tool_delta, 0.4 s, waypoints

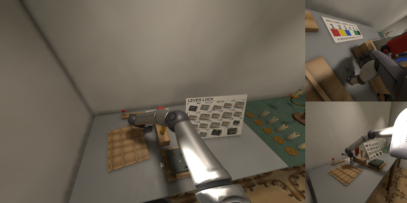R -32 665 422, 0 100 0, 89 0 46, 16, tips 14 19 91, 14 59 91, 5 37 62, -8 34 55. Base. Camera 1511, 0 68 73, 100 0 0

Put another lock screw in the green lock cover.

R500500502500500501496t500502500i501496500m499500501r500501501 B500500500
